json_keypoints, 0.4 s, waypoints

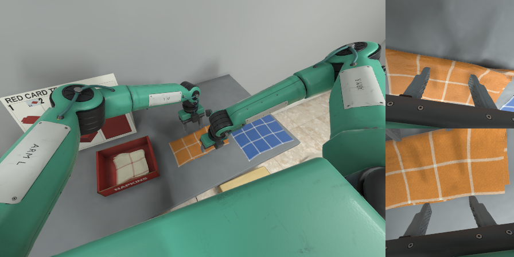R 438 -218 914, 17 3 -99, 16 -99 0, 67. L 560 -178 911, -17 -3 -98, 15 -99 0, 68. Base. Head -19 53. Camera 126 -27 1519, 57 -20 -80, -32 -95 0
{"right": {"points": [417.8, -221.8, 1031.8, 431.1, -175.3, 913.7, 445.1, -261.1, 913.5]}, "left": {"points": [580.9, -174.2, 1029.1, 567.1, -221.6, 911.1, 553.5, -134.4, 910.7]}, "base": [0.0, 0.0, 0.000], "head": [-0.330, 0.918]}

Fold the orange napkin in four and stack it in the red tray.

{"right": {"points": [419.8, -202.2, 1020.6, 432.3, -154.1, 902.4, 446.9, -242.9, 902.1]}, "left": {"points": [570.6, -178.9, 1020.9, 556.7, -226.3, 902.9, 543.2, -139.1, 902.5]}, "base": [-0.1, -0.1, 0.000], "head": [-0.333, 0.919]}
